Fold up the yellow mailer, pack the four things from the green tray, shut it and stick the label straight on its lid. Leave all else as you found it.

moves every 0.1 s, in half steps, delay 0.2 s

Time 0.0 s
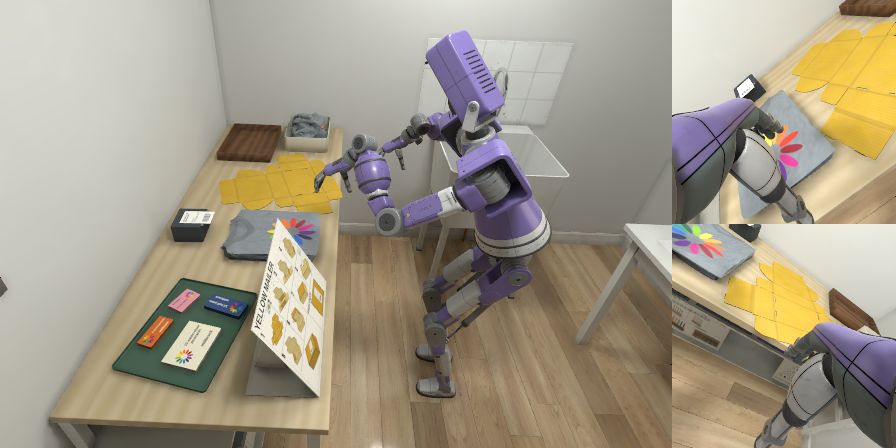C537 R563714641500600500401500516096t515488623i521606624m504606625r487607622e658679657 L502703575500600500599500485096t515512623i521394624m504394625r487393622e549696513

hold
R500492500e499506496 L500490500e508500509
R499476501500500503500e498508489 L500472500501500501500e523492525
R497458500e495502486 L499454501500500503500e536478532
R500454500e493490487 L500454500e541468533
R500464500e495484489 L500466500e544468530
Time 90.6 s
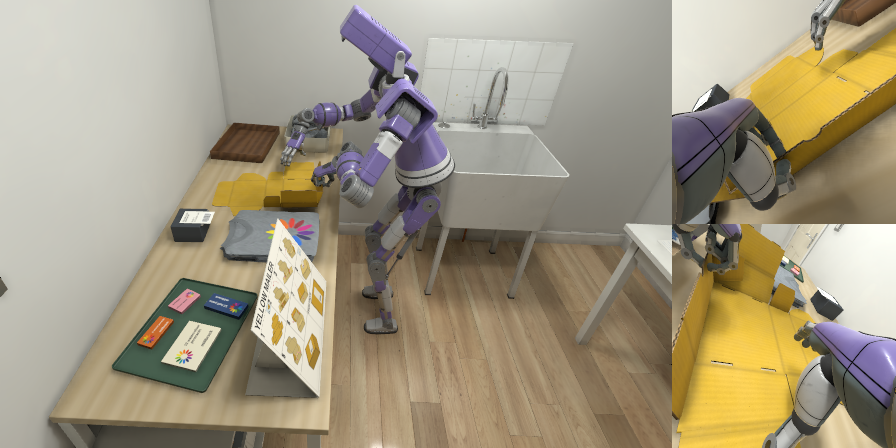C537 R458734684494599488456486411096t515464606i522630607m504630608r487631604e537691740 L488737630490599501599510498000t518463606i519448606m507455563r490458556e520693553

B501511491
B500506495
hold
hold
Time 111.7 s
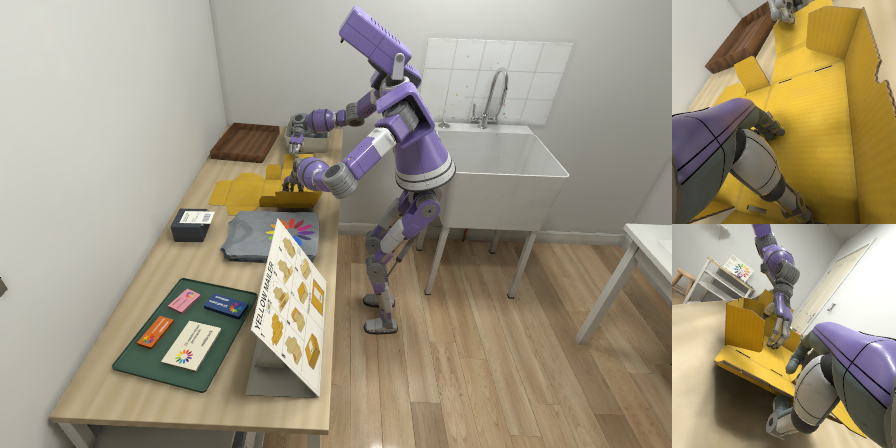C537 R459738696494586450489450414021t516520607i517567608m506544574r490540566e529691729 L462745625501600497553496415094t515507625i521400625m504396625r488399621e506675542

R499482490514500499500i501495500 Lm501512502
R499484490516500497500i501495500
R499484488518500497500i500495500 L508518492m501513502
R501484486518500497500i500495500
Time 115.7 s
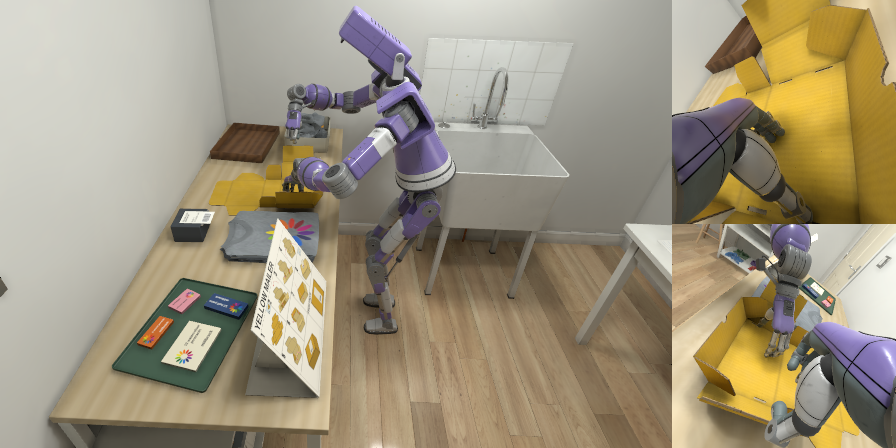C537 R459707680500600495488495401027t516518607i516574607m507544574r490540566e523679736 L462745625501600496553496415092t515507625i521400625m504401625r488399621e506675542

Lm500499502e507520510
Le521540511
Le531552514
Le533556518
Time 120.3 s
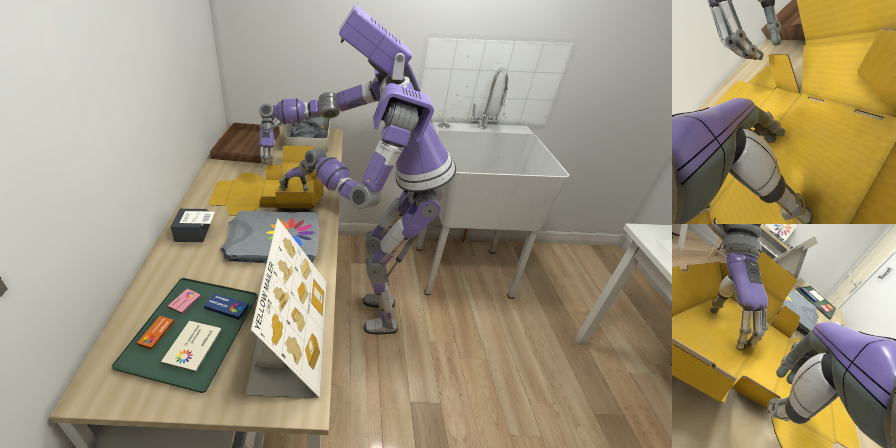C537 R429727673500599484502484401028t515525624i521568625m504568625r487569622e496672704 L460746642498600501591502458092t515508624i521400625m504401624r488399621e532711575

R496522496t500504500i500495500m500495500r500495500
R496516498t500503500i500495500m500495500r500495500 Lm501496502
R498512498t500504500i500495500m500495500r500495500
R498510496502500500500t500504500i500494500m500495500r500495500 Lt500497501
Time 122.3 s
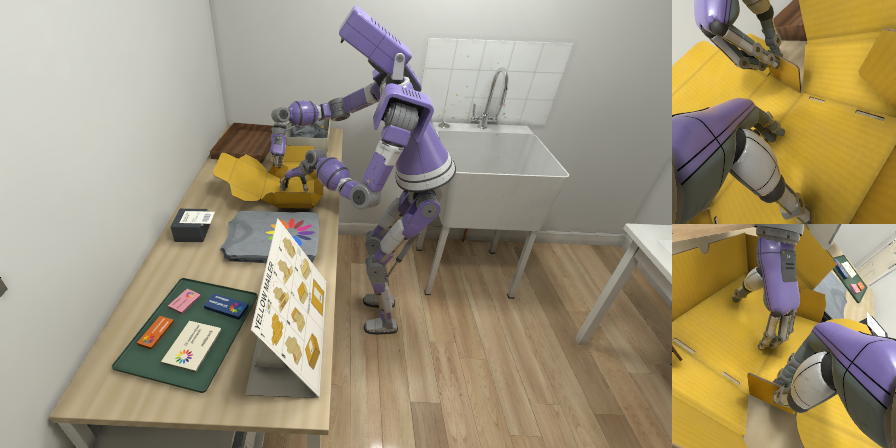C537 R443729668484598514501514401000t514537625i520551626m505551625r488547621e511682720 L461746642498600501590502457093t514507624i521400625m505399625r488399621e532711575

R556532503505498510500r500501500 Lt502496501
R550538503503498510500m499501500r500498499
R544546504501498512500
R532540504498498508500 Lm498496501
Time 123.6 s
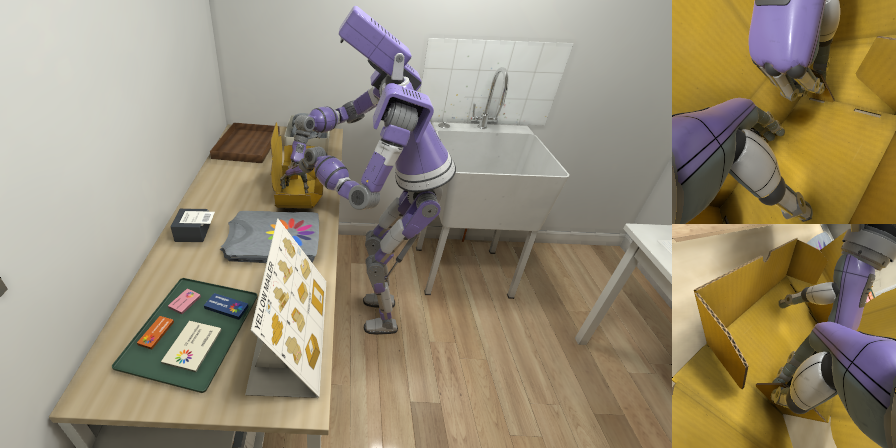C537 R458737667468593515502517401000t516537624i521551626m504551624r487548622e527689730 L462738638499600500584501446092t517504625i521399625m503395626r487398621e528708567

L501406436504538502500t499504499
L498416430504536502500t499503499i500498499m501498500r500497500
Rt501514496i500491497m500500501 L498426422506532502500
L499452410508516502500m500498500
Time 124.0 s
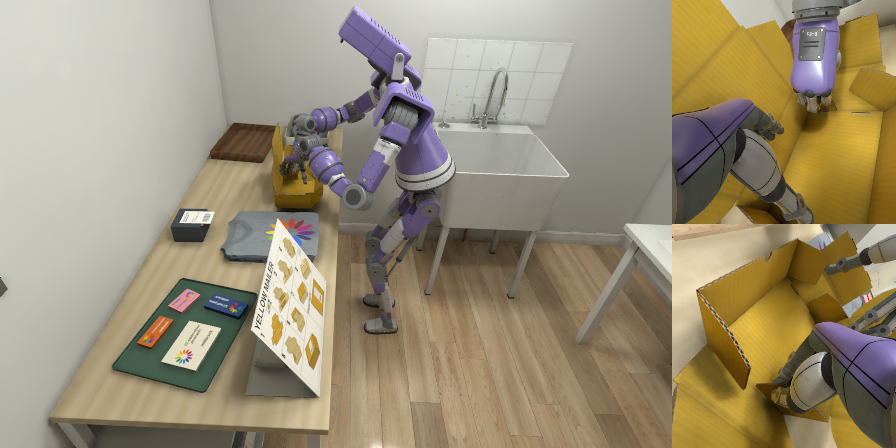C537 R458737667467593515502517401000t516537624i521551626m504551624r487548622e527689730 L462718627497600502567504426096t516510624i521396625m504396625r487395621e522699553

L500474396510500501500
L500490386510492499500t500501500
L500496384510490499500
Rm501497498 L500500384510488499500
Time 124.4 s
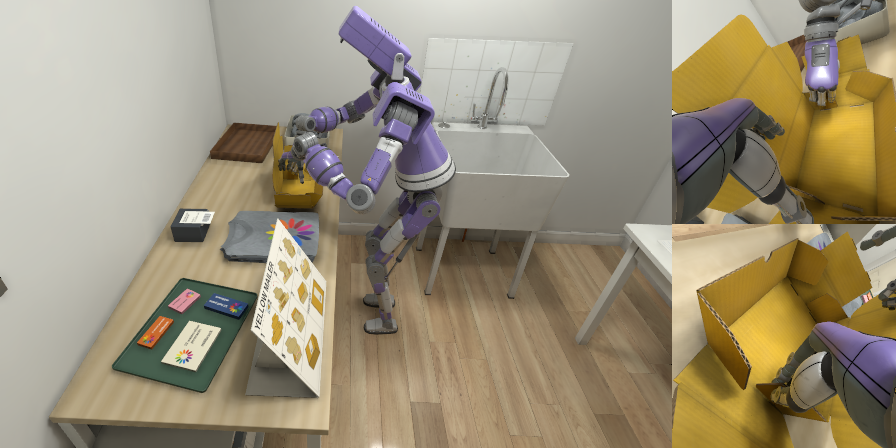C537 R458737667467593515502517401000t516537625i522551626m503551625r487548622e527689730 L462709608496600509561509421096t515512623i521398625m504394625r487393621e530691537

L502502388510488501500e569472450
L507508399512488501500
L514516419516486503500
L521524445520482505500
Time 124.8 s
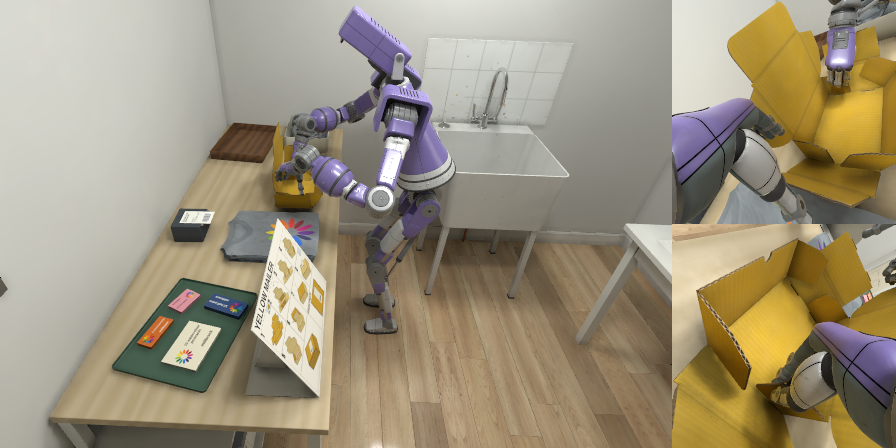C537 R458737667467593515502517401000t516537625i522551626m504551624r487548622e527689730 L462709584494599516567516427096t515512623i521398625m504394625r487393621e544686526

L528528466522478505500
L533534478524474507500
L537536484525474509500
L537538486525474509500
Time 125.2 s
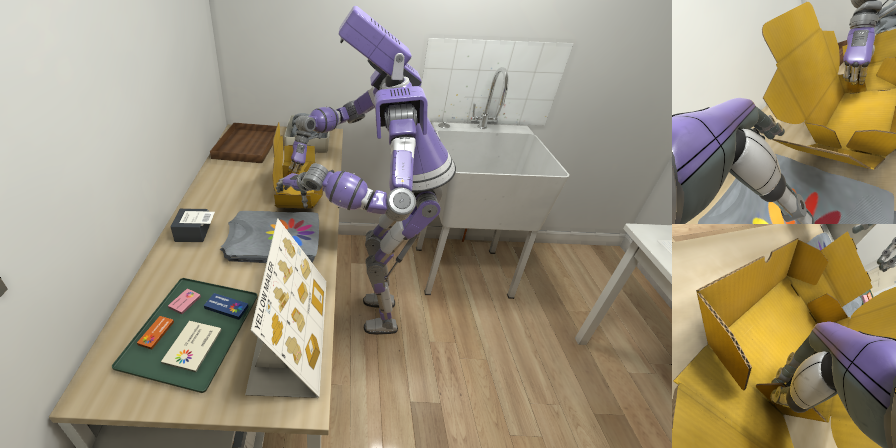C537 R458737667468593515502517401000t516537625i522551626m504551624r487548622e527689730 L466713574488595530575529441096t515512623i521398626m504394625r487393621e562689527

Rt500514495m500499500 L538540490526474507500
L538546500525476511500
L539554512523476515500
L539560524523476517500
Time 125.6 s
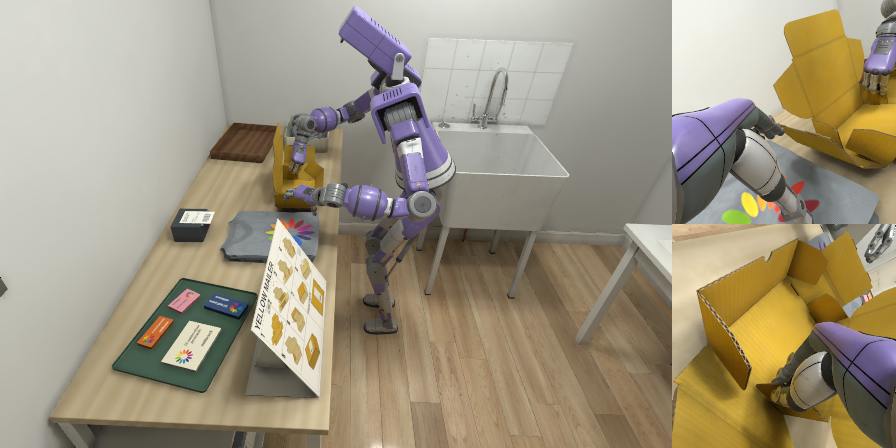C537 R459737667468593515502517401000t516537625i522551626m504551625r487548622e527689730 L474721572475586544582543462096t515512623i521398626m504394625r487393621e580696539

L536558530521478515500
L523540523515486509500
hold
hold
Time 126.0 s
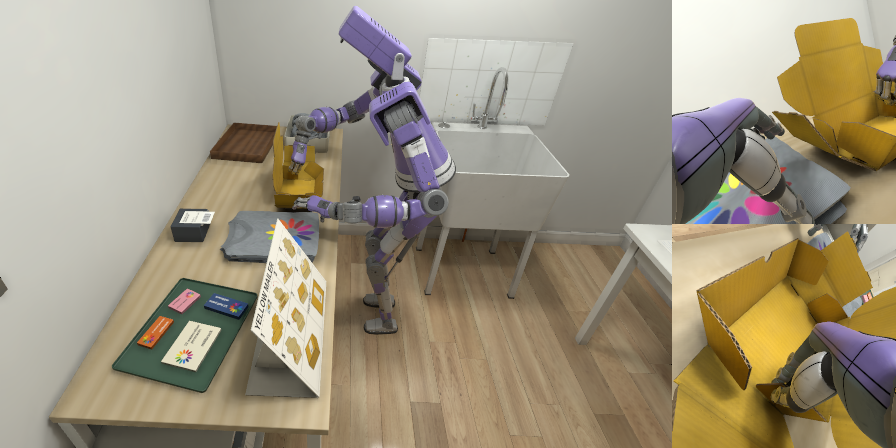C537 R459737667467593515502517401000t515537625i522551626m504551625r487548622e527689730 L481732577458575551581556484096t515512623i521398626m504394625r487393621e592703558

hold
hold
hold
L500490530
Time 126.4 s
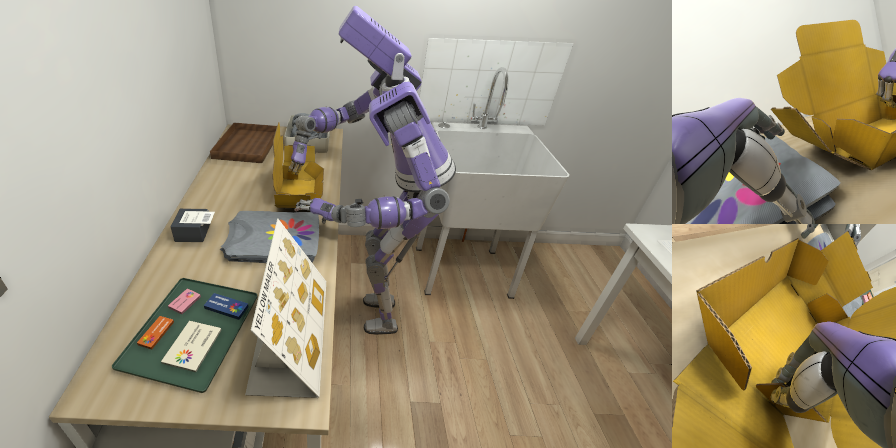C537 R459737667468593515501517401000t515537625i522551626m504551625r487548622e527689730 L481733578457575551581557485096t515512623i521398626m504394625r487393621e592703558

L501478560
L502472576
L502472576e510508530
L500478574498498500500
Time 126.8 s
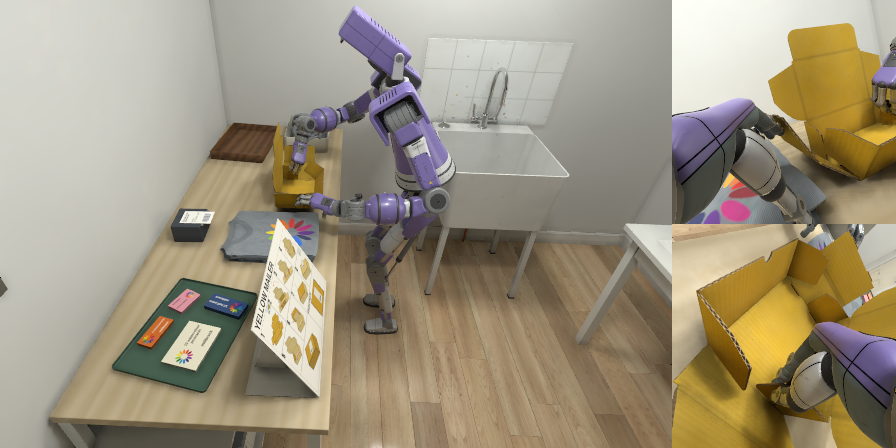C537 R459737667468593515501517401000t515537625i522551626m504551625r487548622e527689730 L481729587457575551581557484096t515512623i521398625m504394625r487393621e594703559

L500484576494496500500e506512546
L500492576490494501500i500495498e504510544
L498496574488494501500i501494498e503512554
L489500563484490495500i501493498e492520579
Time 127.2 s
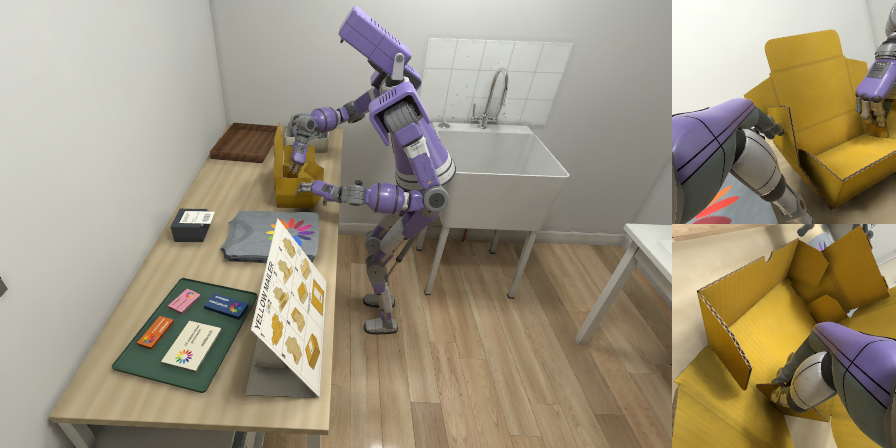C537 R459737667468593515502517401000t515537625i522551626m504551625r487548622e527689730 L482726603456577547581556485096t515512623i521398625m504394625r487393621e595705568

L481500547481488489500e483522587
L485502525487490491500i501496498e484512531
Le488502465
Li500499500e488496431
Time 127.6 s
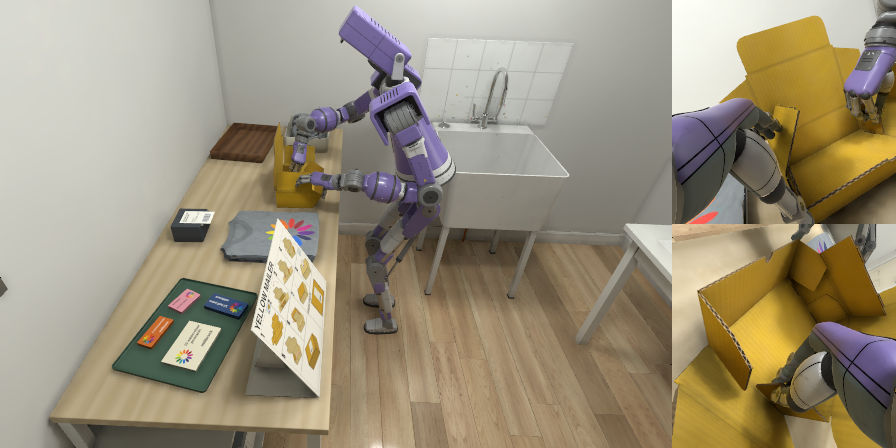C537 R459737668468593515501517401000t516537625i522551626m504551625r487547621e527689730 L479726612457583536585551485096t514513623i521392623m504394625r487393621e593708582

R498504500502500500500 Li500501501e486494427
L498500500i500502501e482490431
R498504500500500500500 L498500502498500500500t500499501i500504502m500501500r500501500e481490439
L491502513492496494500t500496501i500505502r500504500e473506485
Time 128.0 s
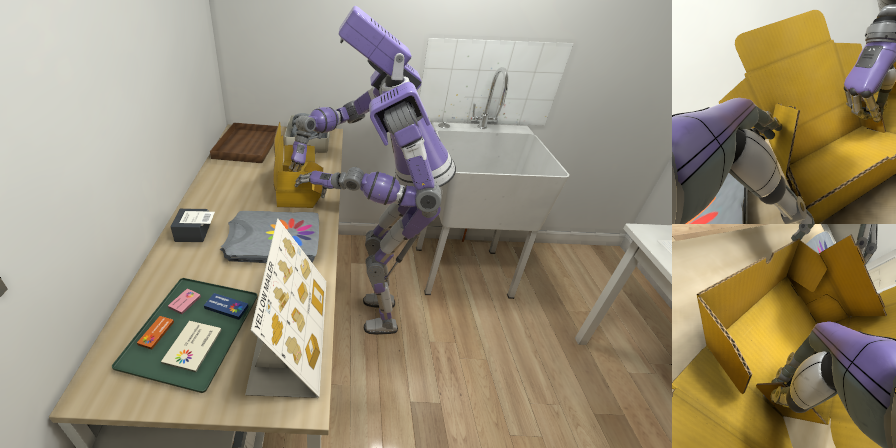C537 R459737667467593516501518402000t516537625i522551626m504551625r487547621e527689730 L479726612457583535585550485096t515513623i521391623m504394625r487393621e590707567

L483506525483490487500t501490502i500506502m500503500r500506500e464526536
L480504529479488483500t501483504i500510503m500505501e457532554
L481504525481490485500t502484504i500509503e454526543
R498504502 L485504517485494489500t501487503i500509502m500506500e461516524
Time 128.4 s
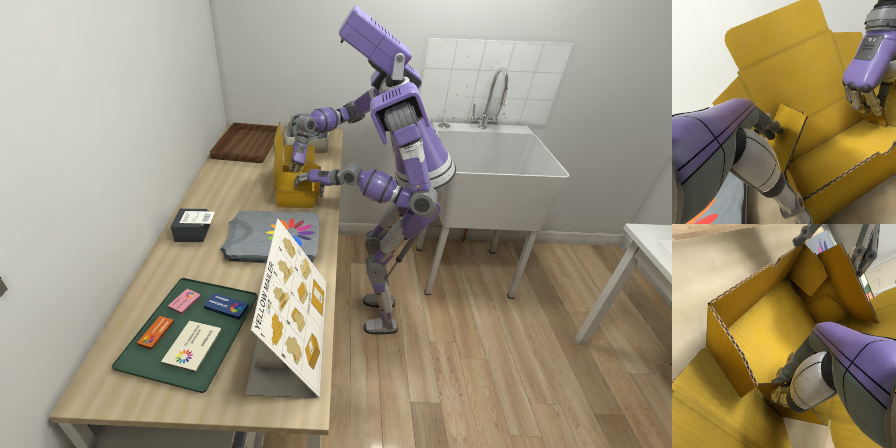C537 R459737667467593516501517401000t516537625i522551626m504550625r487547621e527689730 L477727615461589524589543485094t514506624i521398625m504396625r487399621e583711570

L491506511490496493500r500504500e470510510
L492506508492498494500t501493501i500504501e478506503
L494508506494498494500t501493500i500502500m500502500e480504499
L494506506494498496500t501492500i500503500m500502500r500502500e482504497
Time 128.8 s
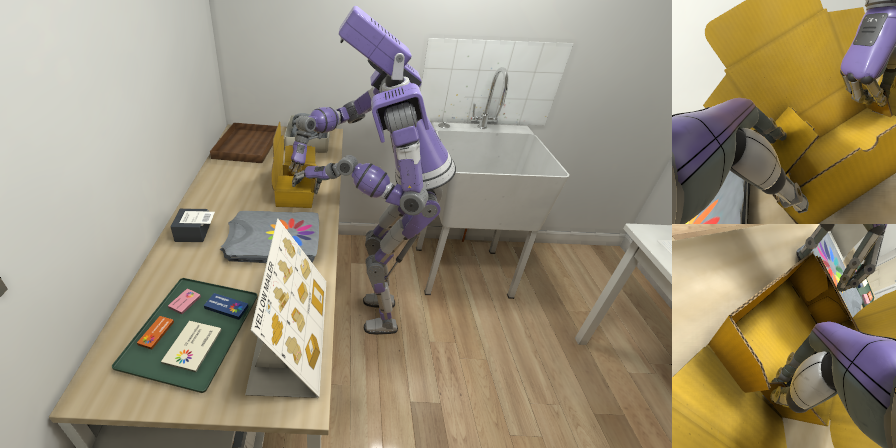C537 R458737667467593516501517401000t516537625i522552626m504550625r488547621e527689730 L474727618465592516592537486075t514495627i521407628m504402625r487402621e577713573

L494508504494498496500t501491500i500505500m500503500e482504495
L494508504t501490500i500506500m500504500r500503500e484504499
L494506504496498496500t502489499i500507500m500504500e488504505
L494506504494498496500t502490499i500507500m500504500r500503500e486504505
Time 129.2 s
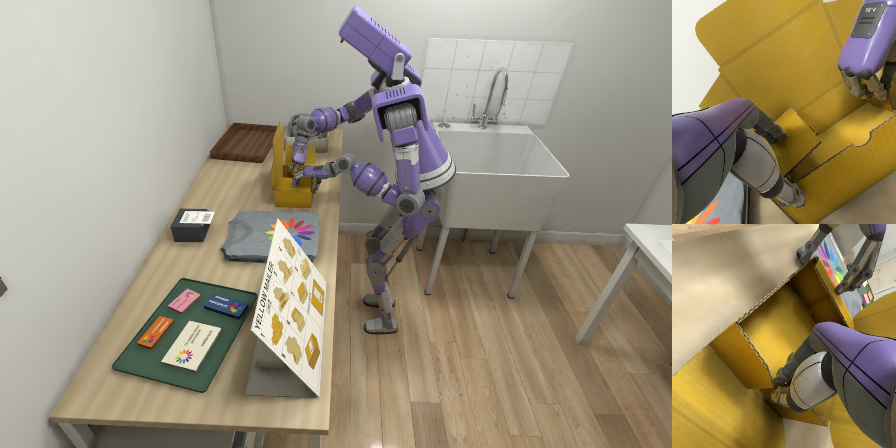C537 R458737668467593516501517401000t516537625i522552626m504550625r488547621e527689730 L474728618466593512593535486067t514489627i521409627m504405625r487404621e574714572

L494504504492498496500t502491499i500507500m500503500r500503500
L494504502492498496500t502490499i500508500m500504500r500504500e478502497
L494506502494498494500t502489498i500508499m500504500r500504500
Li500508499m500504500r500504500e482502495
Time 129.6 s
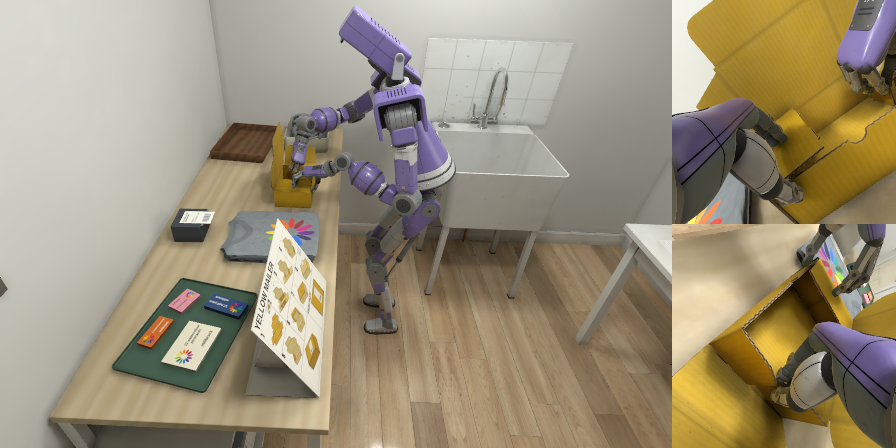C537 R458737668467593516501517401000t516537625i522552626m504550625r488546621e527689730 L473729619468595507593533486060t513486626i521412627m504410625r488408621e571714573

Lt502489497i500510498m500507499r500506500
Rm500498499 Li500509498m500511499r500511500
Lt502494498i500507499r500511500
Lt501497499i500503500r500509500
